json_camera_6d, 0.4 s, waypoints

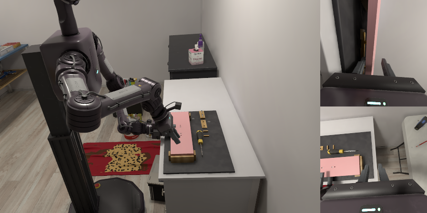R 73 138 1035, 52 75 41, -4 50 -87, 26. L 75 135 1369, 100 5 -1, 4 -86 -50, 47. Base. Camera 863, -7 -86 -50
{"right": {"position": [0.073, 0.138, 1.035], "rotation": [0.854, -0.435, -0.285, -0.035, 0.499, -0.866], "gripper": 0.026}, "left": {"position": [0.075, 0.135, 1.369], "rotation": [0.032, -0.504, 0.863, 0.038, -0.862, -0.505], "gripper": 0.047}, "base": [0.000, 0.000, 0.000]}

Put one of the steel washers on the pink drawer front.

{"right": {"position": [0.072, 0.138, 1.034], "rotation": [0.854, -0.435, -0.286, -0.035, 0.500, -0.865], "gripper": 0.026}, "left": {"position": [0.019, 0.094, 1.348], "rotation": [0.035, -0.504, 0.863, 0.042, -0.862, -0.505], "gripper": 0.047}, "base": [0.000, 0.000, 0.000]}
